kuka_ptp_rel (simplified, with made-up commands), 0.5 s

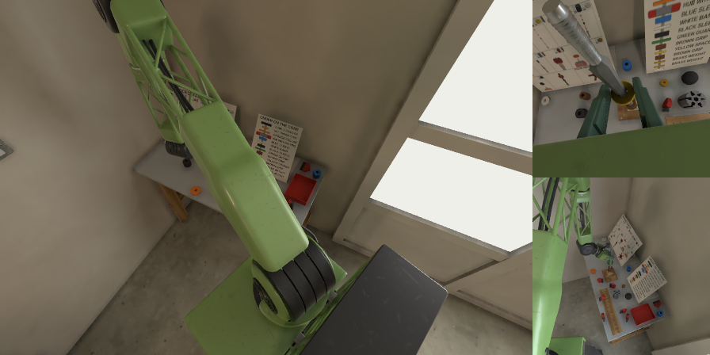R joints 8 56 129 -123 51 6, 725 -250 256, 27 -69 -67, -93 -37 0, 36. Torso joints 873. Base. Camera -7 143 1066, 43 -42 -80, -70 -71 0

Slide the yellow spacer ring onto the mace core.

PTP_REL {A1 0.04, A2 8.05, A3 -2.87, A4 -3.29, A5 2.99, A6 5.34}
GRIP(26.7)
